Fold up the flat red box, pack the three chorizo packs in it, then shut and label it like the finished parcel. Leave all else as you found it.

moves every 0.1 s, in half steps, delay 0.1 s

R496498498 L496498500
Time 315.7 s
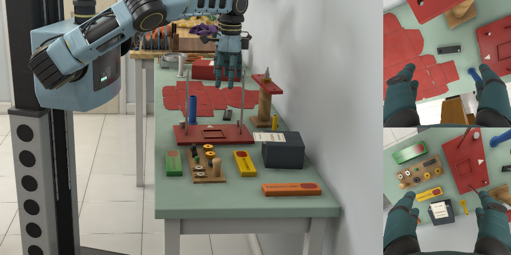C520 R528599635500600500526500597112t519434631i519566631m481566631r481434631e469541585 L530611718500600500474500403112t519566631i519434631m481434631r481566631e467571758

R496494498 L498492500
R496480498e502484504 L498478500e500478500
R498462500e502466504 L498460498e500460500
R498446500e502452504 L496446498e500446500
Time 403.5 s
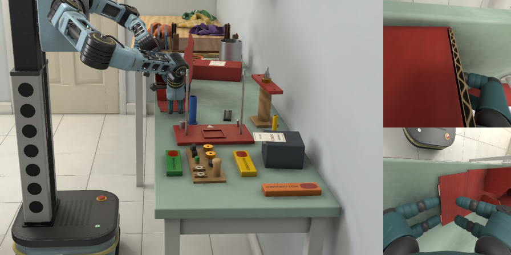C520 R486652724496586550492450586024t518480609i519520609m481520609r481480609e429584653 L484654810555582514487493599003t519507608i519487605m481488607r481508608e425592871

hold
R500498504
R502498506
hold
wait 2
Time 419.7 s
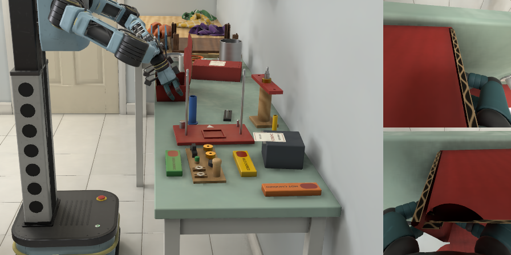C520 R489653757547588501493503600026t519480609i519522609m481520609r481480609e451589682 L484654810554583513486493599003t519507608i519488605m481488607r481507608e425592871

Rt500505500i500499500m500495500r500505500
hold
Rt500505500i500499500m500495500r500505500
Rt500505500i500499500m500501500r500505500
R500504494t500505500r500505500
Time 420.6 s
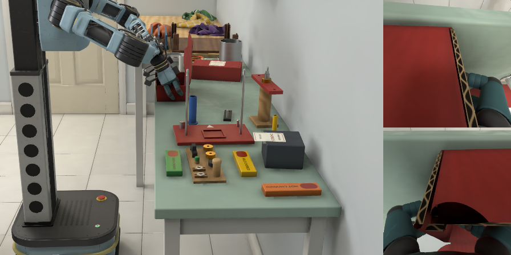C520 R489653756547588500493503600018t519488609i519522609m481517609r481488609e451589682 L484654810554583513486493599003t519507608i519488605m481488607r481507608e425592871

Ri500480486m500481485r500517485
Rt500509494i500487492m500484490r500515489
Rt500507497i500491496m500487493r500513492
Rt500505499i500495498m500490496r500509495
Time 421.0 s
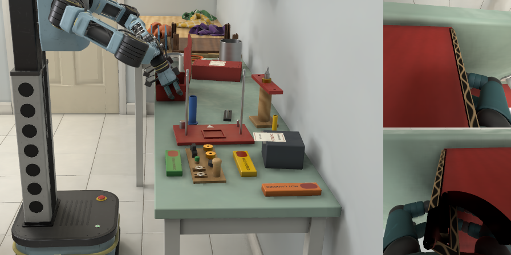C520 R489654756547588500493504600003t519492605i519511603m481511605r481492605e451589682 L484654809555583513486493599003t519507608i519488605m481488607r481507608e425592871

Rt500507496i500493495m500488492r500512492
R498500502500500498500t500508494i500491492m500486490r500513489
R498504498497504486500t500507495i500492493m500488491r500512491
R496508498494506474500t500505496i500493495m500490493r500510493
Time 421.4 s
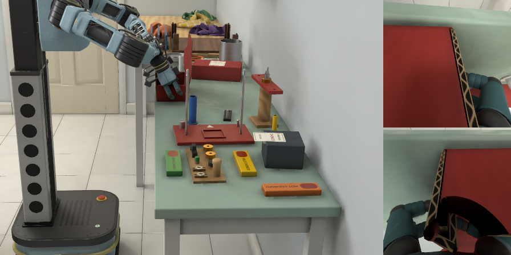C520 R489654756549587500493504600003t519492606i519511604m481511607r481492607e451590682 L484654809554583513486493599003t519507608i519488605m481488607r481507608e425592871

R496512498493506476500t500504497i500495496m500491494r500509494
R496518498t500503498i500496497m500491494r500508494
R496524498498502492500i500497499
R496528498i500497500m500491493
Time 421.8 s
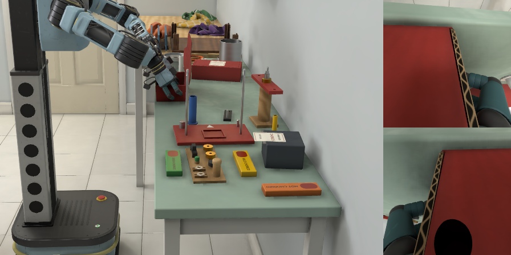C520 R489654756556583497495507600004t519492606i519512604m481512608r481492608e451591683 L484654809555583513486493599003t519507608i519488605m481488607r481507608e425592871

Rt500503499i500498500r500507494
Rm500492494
hold
R498524498
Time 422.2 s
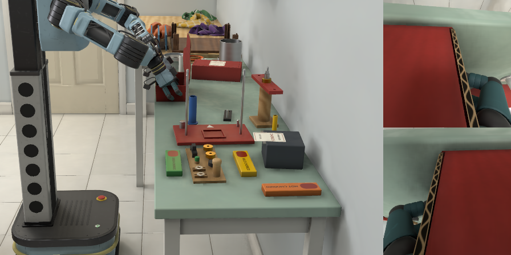C520 R489654755555583497496507600004t519491606i519512604m481512608r481491607e451591683 L484654809554583513486493599003t519507608i519488605m481488607r481507608e425592871

Ri500498500
Rt500502500i500499501m500493495r500506496
R500528498i500500501m500495496r500504497
R500530498t500501501i500501502m500496497r500503498
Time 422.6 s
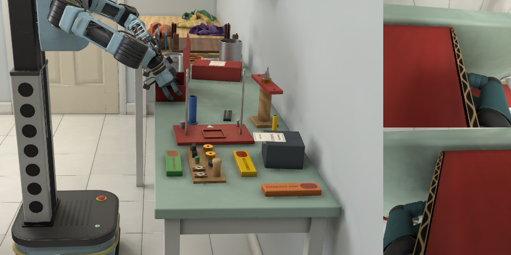C520 R489654756555583497496507600005t519491606i519512604m481512608r481491607e451591683 L484654809554583513487493599003t519507608i519488605m481488607r481507608e425592871

R500530498i500502502
Rt500501501m500497498r500503499
Rt500501500
Ri500501501r500502499
hold
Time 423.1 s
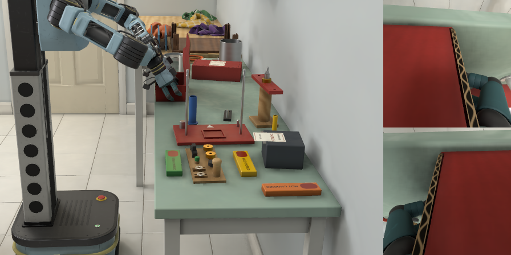C520 R488654756554584497495506600007t519490607i519514606m481512608r481490607e451591683 L484654809554583513487493599003t519507608i519488605m481488607r481507608e425592871

R500526498i500499500m500496498r500504498 L500514502t500490491i500512491r500485486
R494510502t500505497i500495497m500492495r500508495 L494506506503500488500i500511492m500515488r500486487
R492494502t500508494i500490493m500487490r500513491 L492498504t500491492i500510492m500514488
R514492471e495490480 L516498473i500509493m500514489r500487488
R542498434e485478451 L544500437t500492493
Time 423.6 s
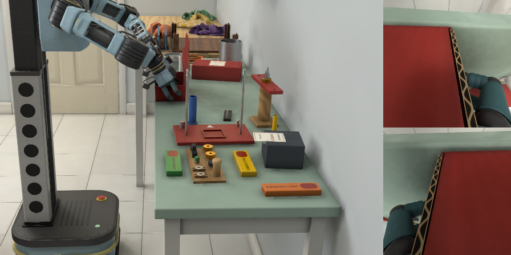C520 R488654756555584497495507600004t519491607i519512606m481511608r481491607e451591683 L483654809555583513487493599003t519507608i519488605m481488607r481507608e425592872

R564500406e476470432 L564504406m500513490r500488489
R570502396t500504497i500496497m500491494r500508494e472472434 L570506396
R568504402i500495496m500490493r500509493e471476442 L568506402
R561502416t500505496i500494495m500489491r500510491 L559506415
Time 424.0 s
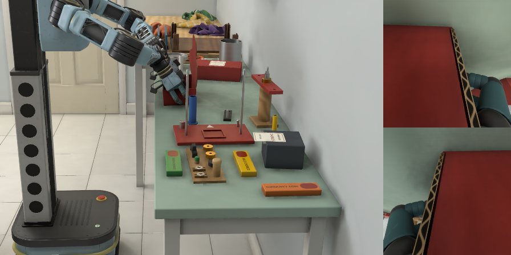C520 R498653741557582496496507600004t519492607i519512606m481512608r481492607e448587674 L494653795557581513487493599003t519507608i519488605m481488607r481507608e433595859

R542502442t500506495i500492494m500487490r500512490 L540504442i500508494
hold
L507506490
Lr500488490
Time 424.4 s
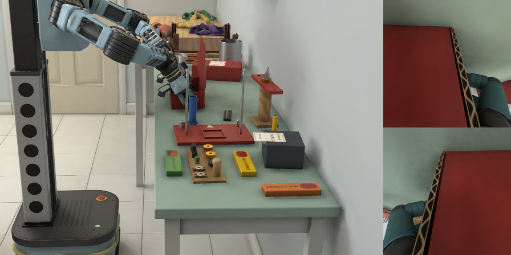C520 R505653731557582496496507600004t519492607i519512606m481511608r481492607e444584667 L500653786557581513487493599003t519507608i519488605m481488607r481507608e439595847

hold
Rt500505497i500494496m500490493r500509493 Lt500494495i500506495m500510493r500491492
Rt500502499i500498499m500496498r500503498 Lt500498499i500502499m500503498r500497498
Rt500499500i500501500m500501500r500499500 Lt500501500i500499500m500499500r500501500
Rt500497500i500503500m500503500r500497500 Lt500503500i500497500m500497500r500503500
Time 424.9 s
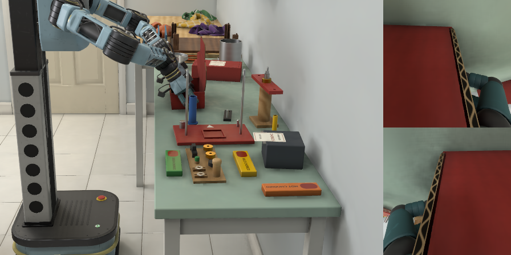C520 R505653731558582496496507600005t519492608i519513606m481512608r481491608e444584667 L500653785557581513487493599004t519508609i519487606m481487608r481508608e439595847

Rt500495500i500505500m500505500r500495500 Lt500505500i500495500m500495500r500505500
Rt500486501i500513504m500513501r500484501 Lt500514500i500487505m500487502r500517500
Rt500486501m500512501r500486501 Lt500516500
Rt500490501i500507502m500508500r500490501 Lt500511501i500493503m500493501r500511501
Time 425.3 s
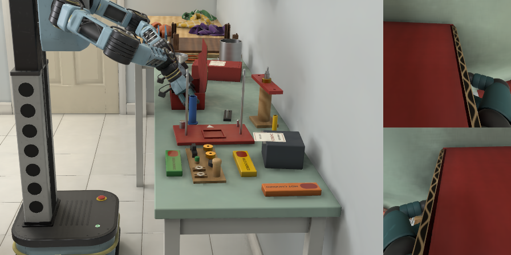C520 R505653731558582496496507600022t519482608i519520608m481520609r481482609e444584667 L501653785557581513487493599021t519517609i519480608m481479609r481517609e439596847

Li500498500m500498500
hold
R500498500502500500500 L498498500500502498500i500498500
R502464500507494514500 L500466496491508509500
R498426502514490529500 L498426494483512523500
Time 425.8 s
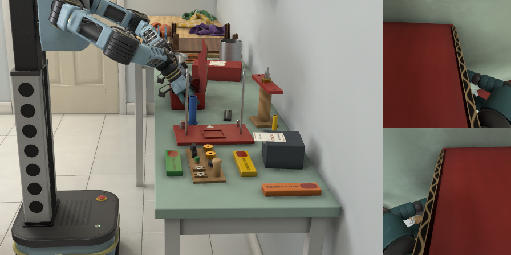C520 R505653731558582496496507600033t519476609i519525609m481525609r481476609e444584667 L501653785557581513487494599033t519525610i519476609m481475609r481525609e439595847

R467398508512492539500 L468398504480498535500i500500501
R429396516506500540500 L427396516484478539500e504462530
R386418523500506538500e502460492 L384418531486454535500e494478534
R360440528500510536500 L359442542486440531500
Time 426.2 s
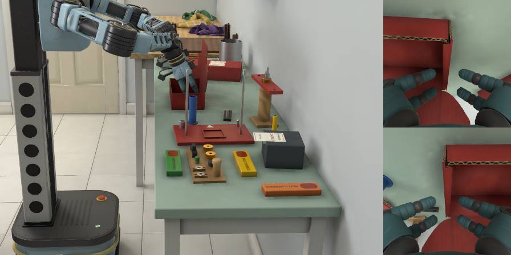C520 R498637733538592503493500600033t519476609i519525609m481525609r481476609e443574663 L493637786539592504483503599034t519525610i519475610m481475609r481525609e439589854

R348454531500510534500 L349456547486434529500e471504548
R346456531500510534500 L349458547484432531500e475480555
R346456529498510536500 L349456547484432531500e476450565
R348456529498510536500 L349456549486432533500e472438568
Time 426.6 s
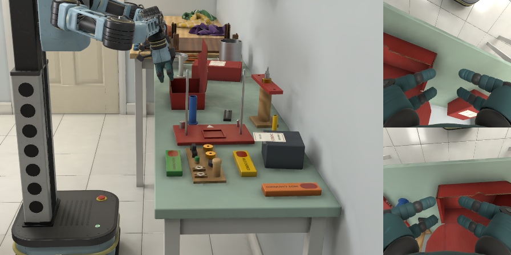C520 R472629737520598501499499600033t519476609i519525609m481525609r481476609e444572663 L467628793521598506446507584034t519525610i519475610m481475609r481525609e434586864

R364462526498508532500 L363462544488440531500e466446564
R388468521498506526500 L388468535490450525500e465468552
R431480512499504518500 L429482522493468518500e474484530
R466490504
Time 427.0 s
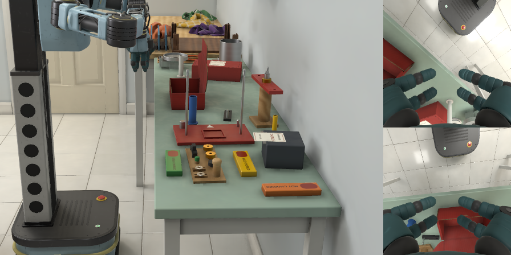C520 R449622741503600500504500600033t519476609i519525609m481525609r481476609e446570665 L444622800504600502420502560034t519525610i519475610m481475609r481525609e428579874

hold
L498498500
hold
hold
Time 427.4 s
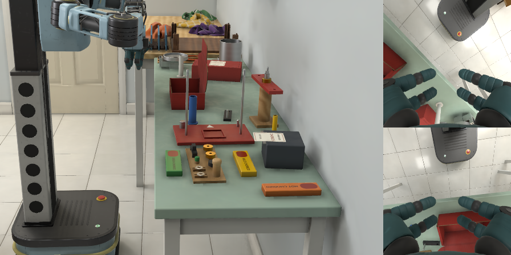C520 R447621741500600500505500600033t519476609i519525609m481525609r481476609e446570665 L442622801501600501418500557034t519525610i519475610m481475609r481525609e428578874

hold
R498500502 L496500502
R496500502 L496500504
hold
R496498502
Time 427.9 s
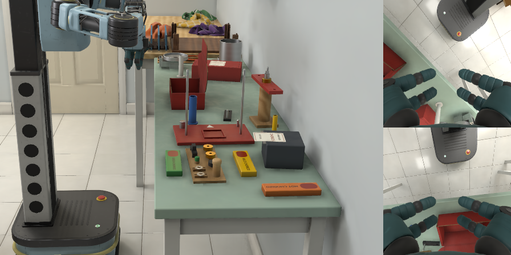C520 R447621742500600500505500600033t519476609i519525609m481525609r481476609e446570666 L442621801501600501418500557034t519525610i519475610m481475609r481525609e427578875

hold
hold
hold
R498500500 L498500500 B500499500
B500496501
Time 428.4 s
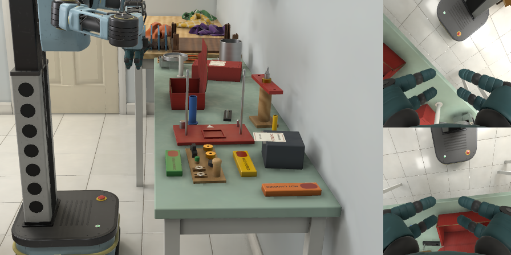C520 R447621742500600500505500600033t519476609i519525609m481525609r481476609e447570666 L442621801501600501418500557034t519525610i519475610m481475609r481525609e427578875

B500491501
B500485502
B500479502
B500474503
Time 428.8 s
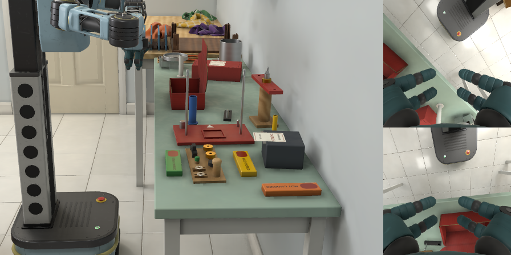C520 R447621738500600499504501600033t519476609i519525609m481525609r481476609e447570663 L442622797501600501418500557034t519525610i519475610m481475609r481525609e427578871

B500470503
B501465504
B501460505
B500456505
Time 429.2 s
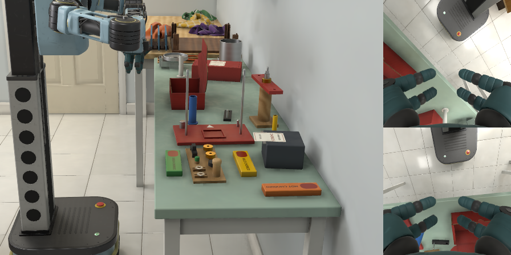C520 R449621723500600499503501600033t519476609i519525609m481525609r481476609e451570646 L443622782501600501417500556034t519525610i519475610m481475609r481525609e428578855

B500452505
B500448506
B501445507
B501441507
